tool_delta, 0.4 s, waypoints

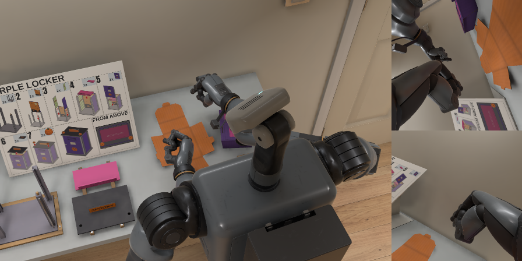R -5 1369 1089, -54 73 43, -29 -64 71, 0, tips 24 43 81, 23 47 124, 6 44 75, -13 40 67. L -95 1406 925, -74 22 64, -60 23 -77, 0, tips 24 -43 81, 23 -47 124, 6 -44 75, -13 -41 67. Camera 1526, 0 83 56, 100 0 0

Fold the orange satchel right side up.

R510481536511486487500t500501499i500501500m500500500r500500500 L529504488498547473500t500500499i500499500m500500500r500500500
